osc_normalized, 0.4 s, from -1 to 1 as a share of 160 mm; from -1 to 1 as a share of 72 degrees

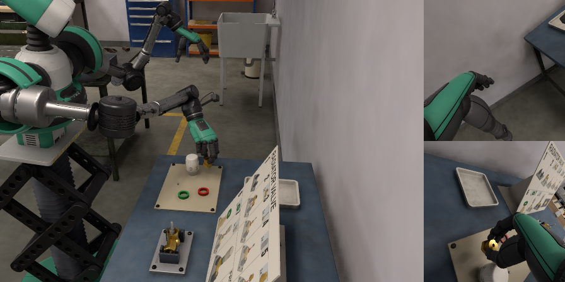R 534 30 80, 0 0 -100, 64 -77 0, 15, tips 15 31 124, 24 59 125, 6 62 126, -10 41 57, -22 41 52. L 420 424 299, 0 0 -100, -100 0 0, 96, tips 15 12 123, 21 -106 124, 4 -106 125, -13 -107 122, -28 -104 102. Base. Camera 666 -1027 726, -10 87 -48, 99 11 0

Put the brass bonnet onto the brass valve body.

[-0.064, -0.446, 0.185, -0.005, -0.001, 0.164, 1.00, 0.000, 0.017, -0.004, 0.000, -0.007, -0.001, -0.004, -0.017, -0.011, -0.006, 0.006, -0.005, -0.002, 0.006, -0.007, 0.000, 0.000, 0.000, 0.000, 0.000, 0.000, -1.00, 0.000, 0.000, 0.000, 0.000, 0.000, 0.000, 0.000, 0.000, 0.000, 0.000, 0.000, 0.000, 0.000, 0.000, 0.000, 0.000, 0.000, 0.000]
